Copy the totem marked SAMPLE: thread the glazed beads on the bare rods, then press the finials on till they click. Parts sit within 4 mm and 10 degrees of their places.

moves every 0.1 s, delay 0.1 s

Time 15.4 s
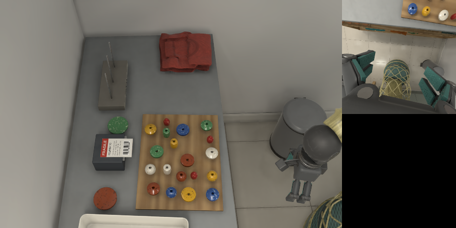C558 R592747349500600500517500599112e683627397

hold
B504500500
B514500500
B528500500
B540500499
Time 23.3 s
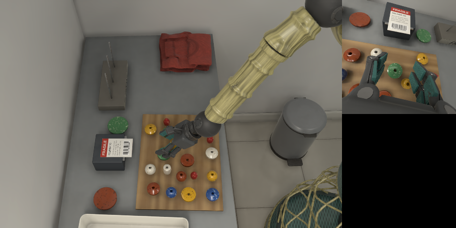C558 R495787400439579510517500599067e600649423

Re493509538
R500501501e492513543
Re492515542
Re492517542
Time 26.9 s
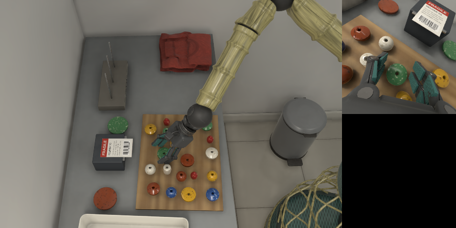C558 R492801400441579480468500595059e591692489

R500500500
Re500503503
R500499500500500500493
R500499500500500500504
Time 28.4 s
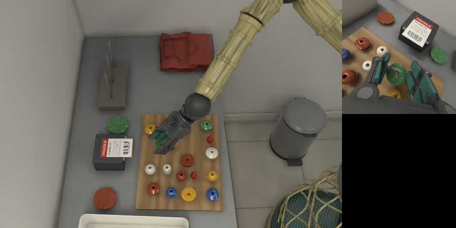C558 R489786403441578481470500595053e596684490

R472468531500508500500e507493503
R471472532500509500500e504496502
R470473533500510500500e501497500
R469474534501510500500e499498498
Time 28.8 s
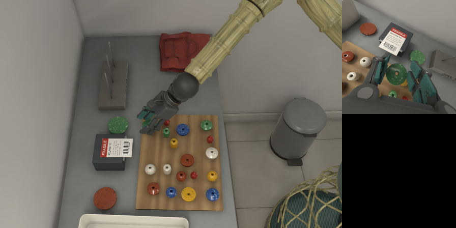C558 R477772417440579488481501598053e599681491

R469475534501510501500e498499496
R469476533500511501500e497500494
R469476534500511501500e495501493
R469477534501510500500e493503493
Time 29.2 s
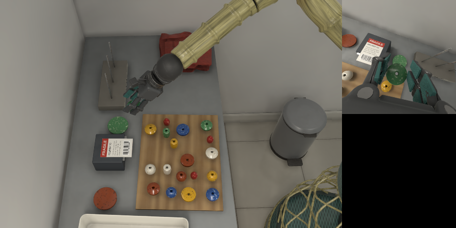C558 R464762432439579497497501600053e598681490

R470478533501509500500e491504492
R471481532501509501500e490506491
R472483531500508501500
R474485528500506501500
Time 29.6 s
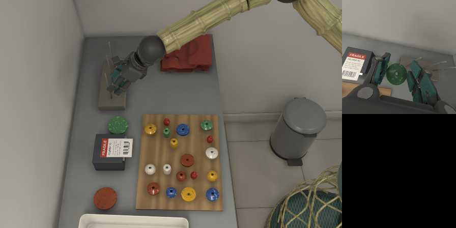C558 R450752447439579506511500599053e594683487

R477488524501505501500
R482491519501504501500
R485493515
R489495512
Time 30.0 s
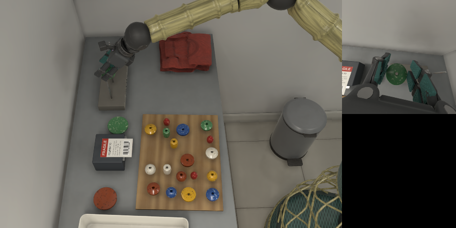C558 R440747459440579511519501598053e589688482

R492497509
R496498504500501500500
R498498501
hold
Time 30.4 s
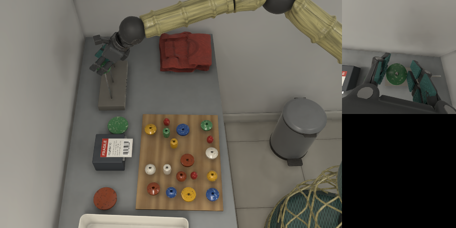C558 R437746463440579511520501598053e588689482

hold
hold
hold
R501499500
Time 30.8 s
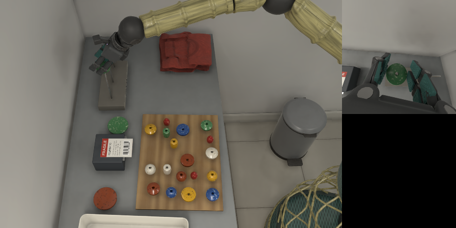C558 R436745463440579512520501598053e588689481

R501499501
hold
R500500500
hold
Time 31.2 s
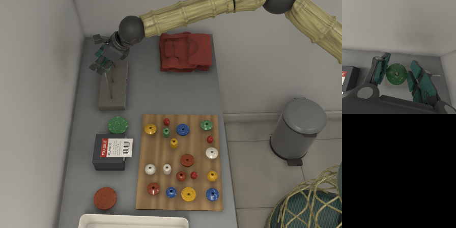C558 R437745463440579512520501598053e588689482

hold
R501508500e500505504
R501516501e500508506
R501520502
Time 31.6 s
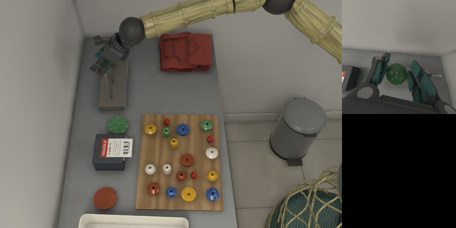C558 R437748463440579512520500598053e588690482

R501518501
R501514499
R501513499
R500521499
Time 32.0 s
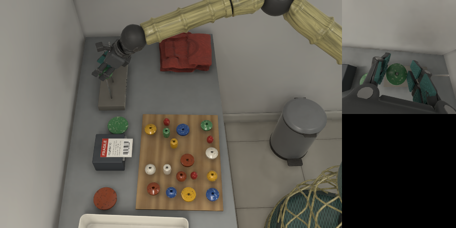C558 R437755464440579512520500598053e587693483

R500531500e497513503
R501539500e496516504
R501541500e494516502
R501542500e494516501
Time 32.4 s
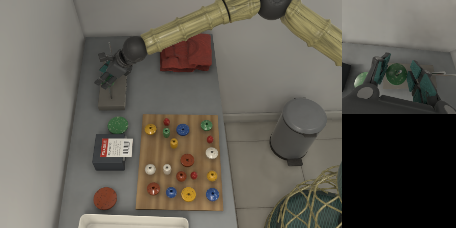C558 R437770464440579512520500598053e585698484

R501542499e494517500
R501540499e494516499
R501536499e494515498
R501526499e496512499
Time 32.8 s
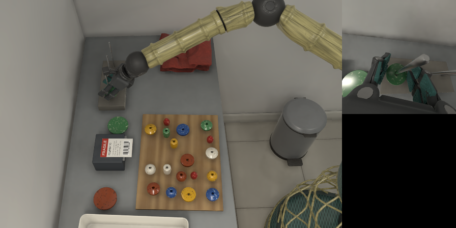C558 R437788464440579512520501598053e583705484

R501517499
R501507499
hold
hold
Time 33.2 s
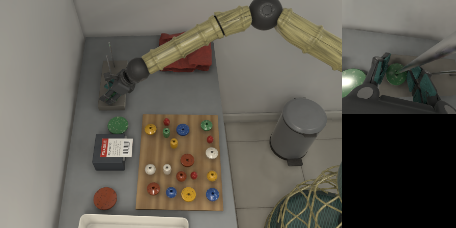C558 R437794464439579512520501598053e581709484

R500499500500500500500
hold
hold
hold
R500500499500500500511
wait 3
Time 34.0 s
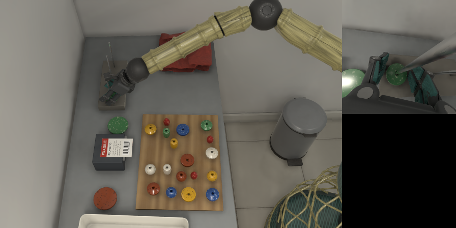C558 R437794464439579512520501598064e581709483

hold
hold
R506498499
R513495497
R524488493
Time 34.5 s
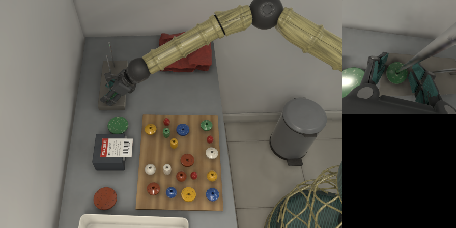C558 R439794463439579512520501598064e583706485

R535483488e520467513
R542481482500502500500e521464511
R544483475500504499503e519464504
R542487468500505499500e515466496
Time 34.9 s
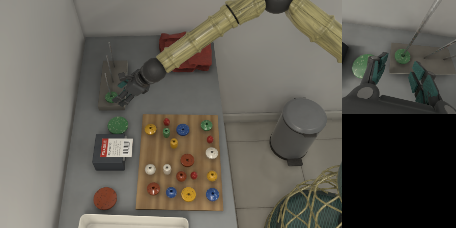C558 R454787457439578513522501598064e589695488

R539491465501506499500e510471491
R538493462500506499500e507475487
R538496461500506499500e505477485
R539499461500506499500e502480483
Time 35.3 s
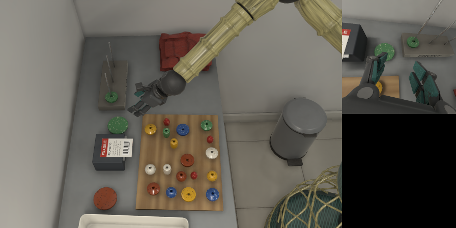C558 R471783441440578518530501595067e594681485

R538500461500507499500e500482481
R538503460500507499500e498485479
R538503460500507499500e497486477
R538504460500507499500e496488475
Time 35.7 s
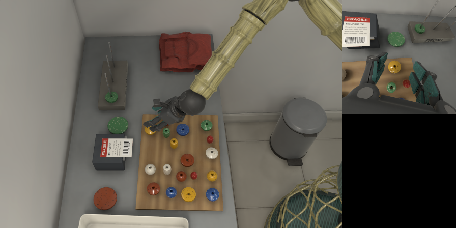C558 R488784424443578524539501592067e595673478

R537504461500506499500e496489474
R536504462501506499500e495490474
R534504464501505499500e494492474
R531504467500504499500e495493477
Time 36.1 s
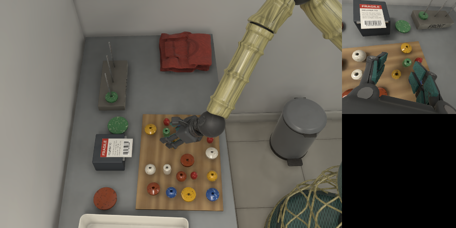C558 R503786408445578529547500588067e594668467

R528503471500504500500e496494479
R523502476500503500500
R519502480
R513501486
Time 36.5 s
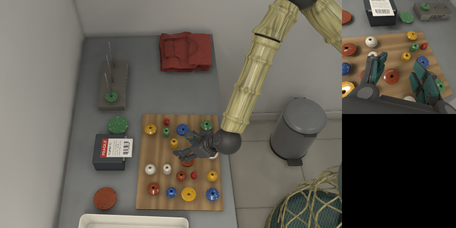C558 R515787396446578532551501586067e592665457

R509501490
R506501494
R503501496
R501500498
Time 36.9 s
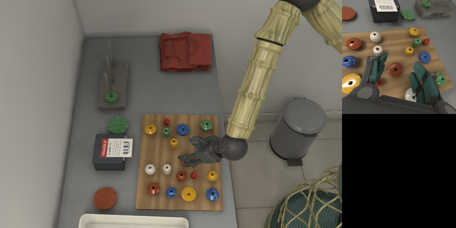C558 R518787392447578532552500586067e592664454

hold
hold
R498508501
R496516502e491512500
R493524504e488517500
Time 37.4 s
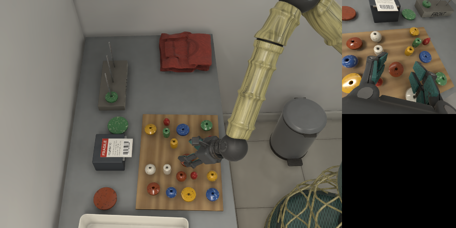C558 R518790392447579532551500586067e590666453

R491527505e487518499
R494523504
R496515503
R498507502
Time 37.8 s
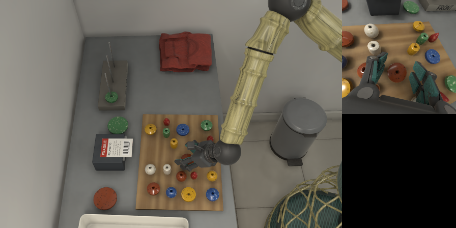C558 R515800394447579532552500586067e585673453

hold
hold
R500499499500501500480
hold
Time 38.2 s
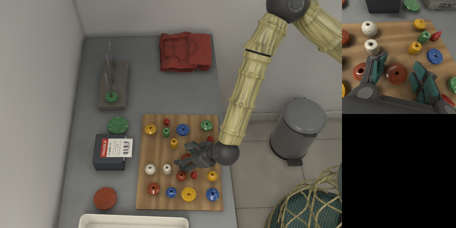C558 R514801394447579532551500586067e585673453

R500500500500500500500
hold
hold
R500500500500500500494
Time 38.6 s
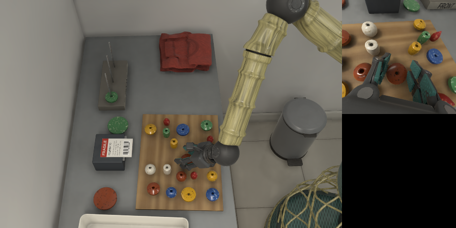C558 R514801394447579532552500585052e585673452

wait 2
R500494500
R500486500
R497472504e512486509
R492461509e518482516
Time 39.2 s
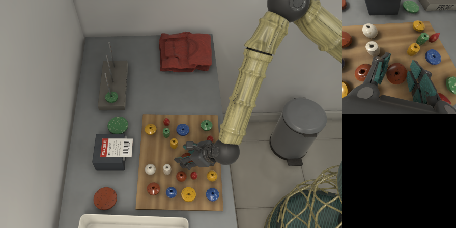C558 R514797395447579532552500585052e588669454

R484458518500499500500e520482521
R477461527500498500500e520486525
R471468533500497500500e517493528
R468474536500497500500e513499527
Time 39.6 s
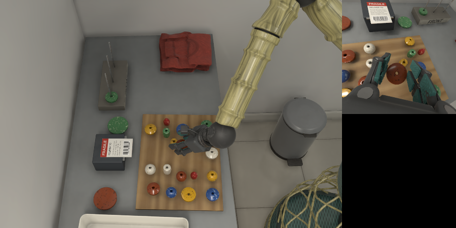C558 R508781402447579531551500586052e594664462

R467477538500497500500e511501526
R467478537500496501500e510504525
R466480538500496501500e508506524
R466482539500496501500e506508521
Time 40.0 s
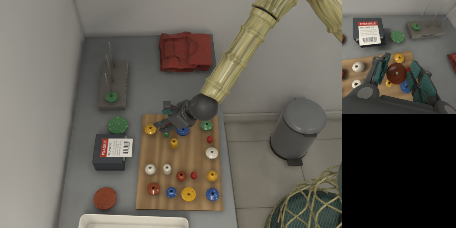C558 R494771418445579528546500589052e600664473

R465483540500496501500e505509520
R466483539501496500500e503511519
R466483539501496500500e501513517
R466485539500496501500e500514516
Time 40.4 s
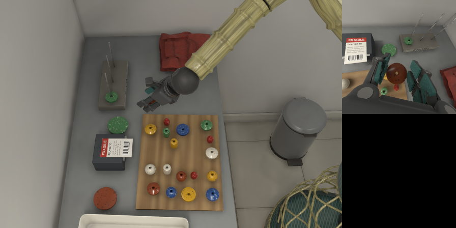C558 R479763436444579525540500591052e602669482

R465485539500496501500e498515514
R465485539500496501500e496516512
R466486539500496501500e494518510
R466485538500497501500e493519508
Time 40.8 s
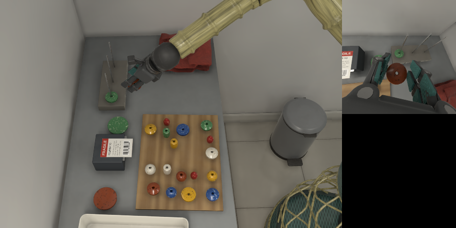C558 R463756454443579521535500594052e600675489

R466485538500497501500e491520505
R468486536501497501500e489520502
R471488532501498501500e489519500
R475489527500498501500
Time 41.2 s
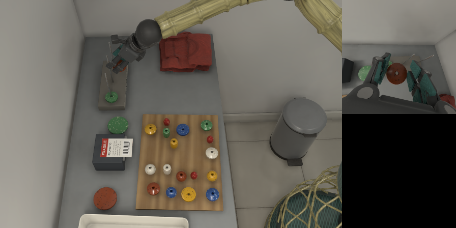C558 R449750471442579519530500595052e596685491

R479491523
R483492518
R487494513501500501500
R491495508
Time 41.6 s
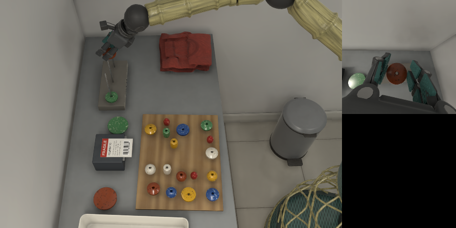C558 R439747482441579517528500596052e592691489

R495497504
R498498502
R499498501
hold
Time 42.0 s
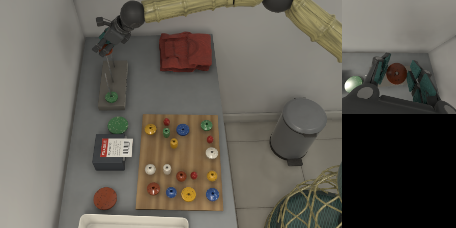C558 R437746485441579518528500596052e590693488

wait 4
R501499499
hold
hold
hold
R500508499
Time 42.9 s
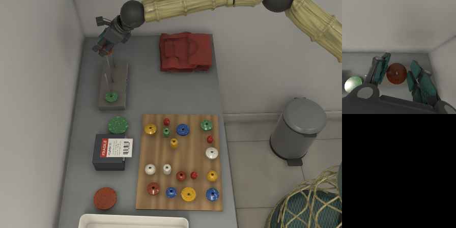C558 R437745485441578518528500596052e590693488

R500517498
R500518499e499509504
R500515500
R501519499
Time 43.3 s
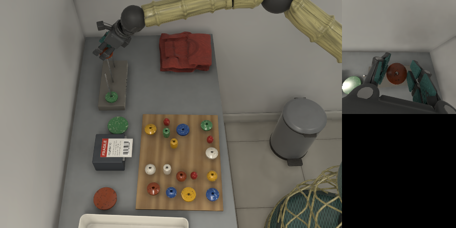C558 R436751485441578518529500596052e589695489

R501525498
R500536499
R500544500e495518504
R501549500
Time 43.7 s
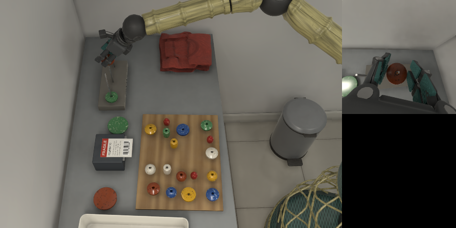C558 R437762485441578518528500596052e588699489

R501548500
R501546499
R500542498e495521501
R501532499e496518502
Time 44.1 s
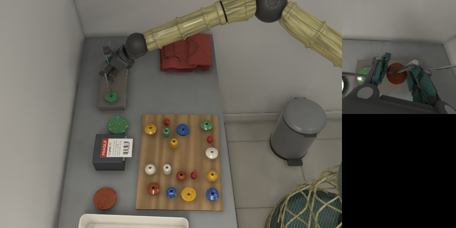C558 R437783485441578518528500596052e585707490

R501521500e497511501
R501508500e499504500
R501501499e500499499
hold
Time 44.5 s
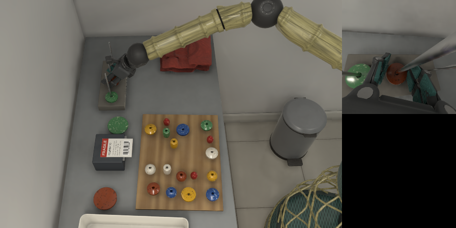C558 R437794485441578518528500596052e584712490

hold
R500500500500500500512
hold
R500499499
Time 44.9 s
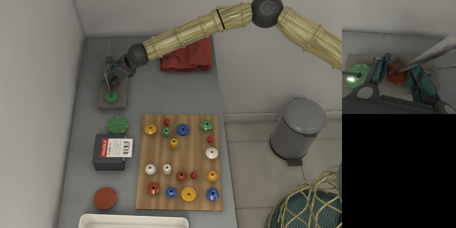C558 R437794485441578518528500596053e584712490

hold
hold
hold
R505497499
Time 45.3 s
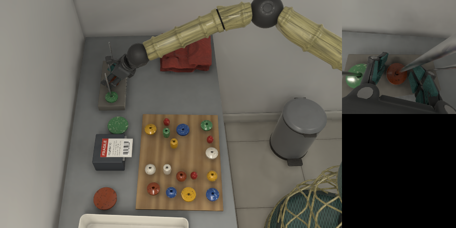C558 R437794485441578518528500596064e584712490

R512494496
R524487491
R535483486e523469517
R543481481500499500500e527466519
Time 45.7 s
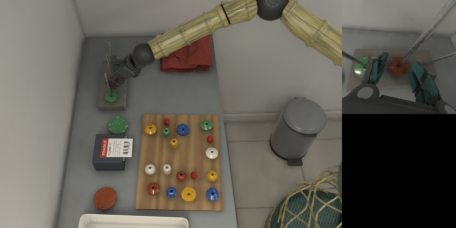C558 R444790482440578518528500596064e587706492

R545484476500498499508e526466515
R544487471e523469510
R542490467499499499500e520473506
R542495465499499499500e517477504
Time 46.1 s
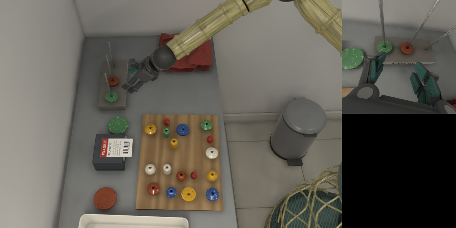C558 R463784471439578517526500596072e599691499

R542498465500498499500e515480503
R542501464e513483502
R542502464500498499500e511486502
R542504464e509488501
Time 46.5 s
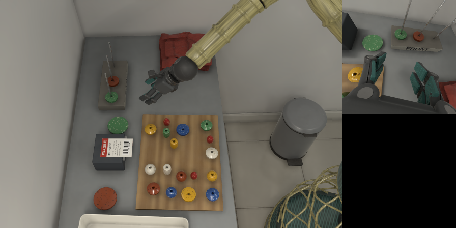C558 R481783455439578515524500597072e606682500

R541504465499498499500e508490500
R540505466e506492499
R538505468500499499500e504493498
R535505471500499499500
